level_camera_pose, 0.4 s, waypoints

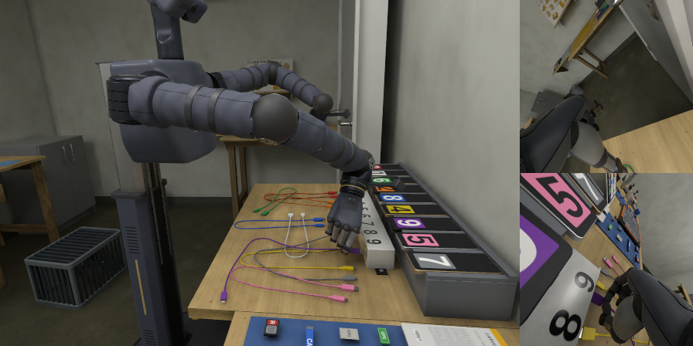R 179 408 705, -22 97 6, -29 -1 -96, 0, tips 17 40 107, 19 52 109, 7 45 63, -10 43 56, -22 42 51. L 186 289 1285, -19 98 -2, 10 0 -100, 71, tips 15 12 123, 15 -104 124, 6 -43 74, -10 -40 67, -21 -39 60. Base. Camera 432, -1 28 96, 100 5 0
R545602426478597506471499404000t500500500i500500500m500500500r500500500l500500500 L547572571481598498510500400071t500500500i500500500m500500500r500500500l500500500 B500500500

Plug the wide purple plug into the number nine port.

R547602426478597506471499404000t502514491i503485489m500501499r499501499l500501499 L546572571481598498510500400072i500498500r500500501
